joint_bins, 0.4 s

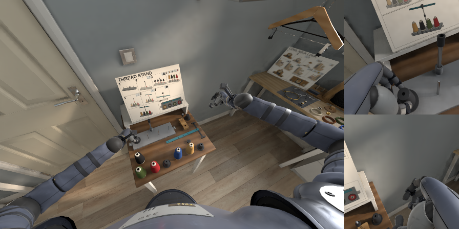R joints 47 65 -61 106 37 -44 95, 600 -291 273, 29 50 -82, 87 -50 0, 19, tips 17 23 106, 17 70 108, 7 44 74, -10 40 66, -22 39 60. L joints 17 43 -49 103 8 -52 85, 509 195 88, 13 -32 -94, -94 -34 -1, 14, tips 16 -25 124, 15 -64 125, 7 -45 63, -10 -43 56, -22 -42 51. Torso joints 800. Base. Camera 126 -8 766, 63 -7 -77, -10 -99 0

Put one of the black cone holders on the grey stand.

128 128 128 128 128 128 128 50 128 128 128 128 128 128 128 128 128 128 128 128 128 128 128 123 119 127 109 118 143 129 1 128 128 128 128 128 128 128 128 128 128 128 128 128 128 128 128 128 128 128
